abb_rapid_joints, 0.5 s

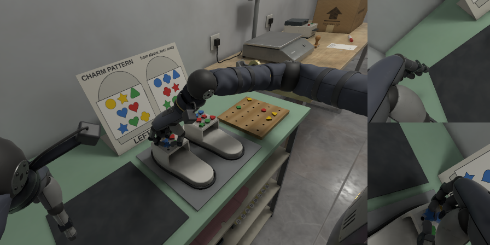R joints 84 18 -77 97 61 -71 40, 549 66 88, 2 2 -100, 78 63 3, 8, tips 18 31 106, 18 62 108, 7 44 65, -10 41 59, -22 40 53. L joints 95 80 -72 119 79 -81 40, 482 356 174, 0 0 -100, -100 -2 0, 96, tips 15 12 123, 21 -103 125, 4 -106 126, -13 -107 121, -28 -104 102. Torso joints 598. Camera 158 303 491, 64 -50 -58, -67 -74 -10
T_ROB_R: MoveAbsJ [84.0,17.8,-77.0,96.5,61.4,-71.5,40.0], vmax, fine, tool0;
T_ROB_R: g_MoveTo 7.7;
T_ROB_R: Set_thumb [17.8,30.6,106.2];
T_ROB_R: Set_index [17.7,62.5,108.2];
T_ROB_R: Set_middle [6.7,44.0,65.3];
T_ROB_R: Set_ring [-10.2,40.9,58.7];
T_ROB_R: Set_little [-21.5,40.2,53.3];
T_ROB_L: MoveAbsJ [95.3,79.9,-72.1,118.8,78.5,-81.3,39.8], vmax, fine, tool0;
T_ROB_L: g_MoveTo 96.0;
T_ROB_L: Set_thumb [14.7,12.4,122.9];
T_ROB_L: Set_index [20.6,-103.3,125.0];
T_ROB_L: Set_middle [3.6,-106.4,125.9];
T_ROB_L: Set_ring [-12.7,-107.0,121.3];
T_ROB_L: Set_little [-27.9,-104.2,102.3];
Set_torso [597.7];

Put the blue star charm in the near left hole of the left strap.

T_ROB_R: MoveAbsJ [82.7,17.9,-77.7,96.7,60.0,-70.5,40.3], vmax, fine, tool0;
T_ROB_R: g_MoveTo 0.0;
T_ROB_R: Set_thumb [17.6,32.2,105.1];
T_ROB_R: Set_index [18.8,58.7,106.9];
T_ROB_R: Set_middle [6.7,44.0,66.0];
T_ROB_R: Set_ring [-10.4,41.2,58.6];
T_ROB_R: Set_little [-21.1,40.2,53.3];
T_ROB_L: Set_thumb [14.5,11.7,122.6];
T_ROB_L: Set_index [20.7,-104.6,124.7];
T_ROB_L: Set_middle [3.7,-106.6,125.8];
T_ROB_L: Set_ring [-12.6,-107.2,121.2];
T_ROB_L: Set_little [-27.8,-104.3,102.2];
